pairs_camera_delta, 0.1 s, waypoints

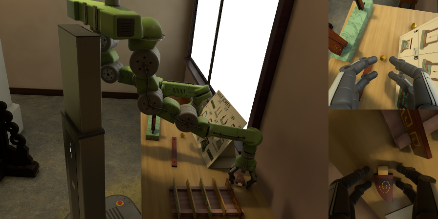R 367 347 1268, -8 90 43, -92 -24 31, 55, tips 18 -35 147, 18 35 147, -18 35 147, -18 -35 146. L 137 52 1509, -21 53 82, 97 -3 26, 24, tips 19 20 146, 18 -20 147, -18 -20 147, -18 20 146. Base. Camera 842, 8 -90 -43

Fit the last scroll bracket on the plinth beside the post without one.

R: position x=+0 y=+0 z=+0 rotation rx=-0.1 ry=+0.5 rz=+0.1 grip=-31 thumb thumb_x=+0 thumb_y=+18 thumb_z=+0 index index_x=+0 index_y=-15 index_z=+0 middle middle_x=+0 middle_y=-16 middle_z=+0 ring ring_x=+0 ring_y=+16 ring_z=+0 | L: position x=+0 y=+0 z=+0 rotation rx=-0.4 ry=+0.2 rz=+0.3 grip=-1 thumb thumb_x=+0 thumb_y=+0 thumb_z=+0 index index_x=+0 index_y=+0 index_z=-1 middle middle_x=+0 middle_y=+1 middle_z=+0 ring ring_x=+0 ring_y=+0 ring_z=+0 | base forward=+0 left=+1 turn_left=+0.0
